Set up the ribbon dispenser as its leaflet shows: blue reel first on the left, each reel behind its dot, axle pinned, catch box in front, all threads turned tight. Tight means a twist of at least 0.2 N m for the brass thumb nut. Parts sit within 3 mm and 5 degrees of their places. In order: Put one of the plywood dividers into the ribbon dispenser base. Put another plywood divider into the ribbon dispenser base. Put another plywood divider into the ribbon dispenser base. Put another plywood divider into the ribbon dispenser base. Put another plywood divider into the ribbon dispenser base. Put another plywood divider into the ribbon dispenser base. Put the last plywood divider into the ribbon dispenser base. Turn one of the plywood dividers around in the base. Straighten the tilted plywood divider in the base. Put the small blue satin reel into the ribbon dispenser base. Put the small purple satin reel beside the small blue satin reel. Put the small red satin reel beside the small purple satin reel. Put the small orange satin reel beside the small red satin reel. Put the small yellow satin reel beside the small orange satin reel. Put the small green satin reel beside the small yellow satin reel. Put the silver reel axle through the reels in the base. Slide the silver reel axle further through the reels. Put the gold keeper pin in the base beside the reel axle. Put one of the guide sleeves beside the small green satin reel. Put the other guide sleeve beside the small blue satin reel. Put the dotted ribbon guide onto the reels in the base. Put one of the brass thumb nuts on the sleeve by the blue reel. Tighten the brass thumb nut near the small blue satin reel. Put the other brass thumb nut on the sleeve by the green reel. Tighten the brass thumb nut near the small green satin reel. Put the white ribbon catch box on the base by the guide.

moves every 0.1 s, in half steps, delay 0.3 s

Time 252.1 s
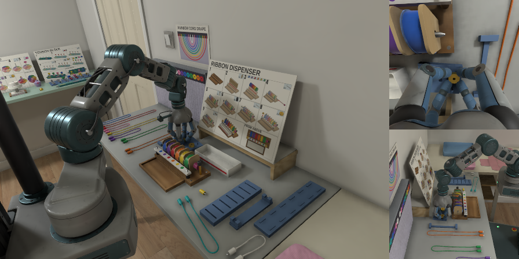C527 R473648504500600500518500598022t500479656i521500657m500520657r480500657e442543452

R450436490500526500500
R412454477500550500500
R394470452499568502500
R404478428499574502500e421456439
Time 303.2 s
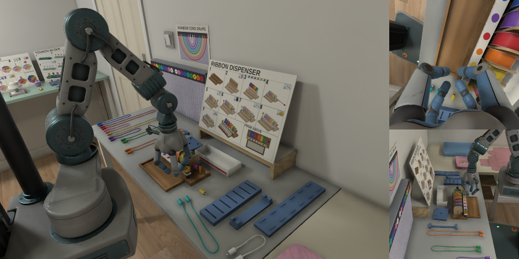C527 R469640438500600499600500509026t500475657i525500657m500520656r475500657e432516417

R553500405499396502500m500496498
R599500450499394502500m500494497
R604500500497392501500m500495498
R561500532498390499500m500497499
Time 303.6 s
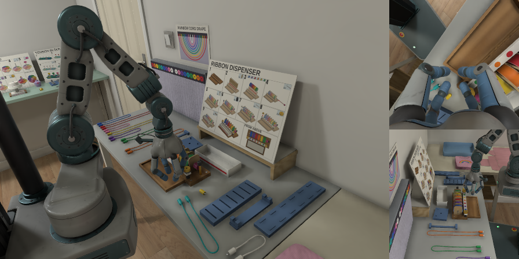C527 R471640424500600501574499567037t500475657i525500657m500531659r475500657e434514411

R504500532499430497500
R469500513501512498500e452514500
R454500501500580500500
R439498507501604503500
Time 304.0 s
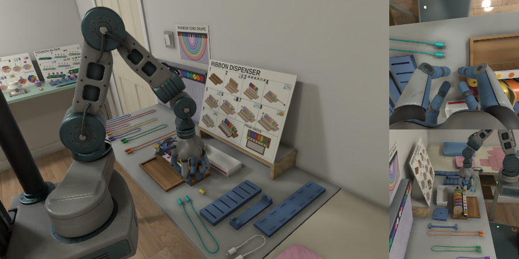C527 R484640427500600500514500599031t500475657i525500657m500525657r475500657e444516414

R441500528501606503500
R452502543502606501500m500505502
R466502551502608501500m500509504e474508515
R484502554502608501500m500512505e486514518
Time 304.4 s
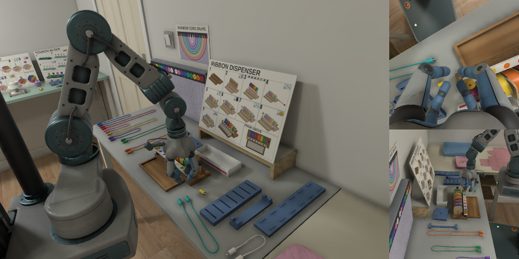C527 R475640428500600500572500569024t500475657i525500657m500518654r475500657e435517413

R487502542502570501500m500514505
R472502514500488500500m500514505
R474502468500422500500m500513505
R503500410500396500500m500505502e492494458
